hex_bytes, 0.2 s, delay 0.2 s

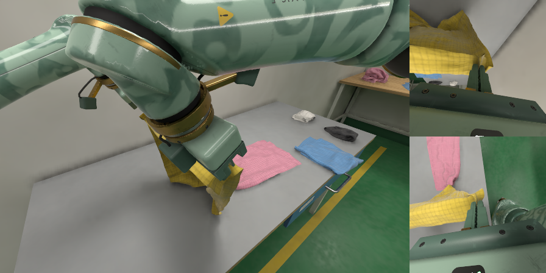R 27 196 200, 38 89 26, 62 -3 -79, 2. L -165 198 446, 24 84 49, -65 -23 72, 2. Base. Head -8 33. Camera 645, 0 55 84, 100 0 0

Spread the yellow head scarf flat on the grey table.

6D67ED8678177CB829FFF9207E68617FE83C810FFF800800800800800
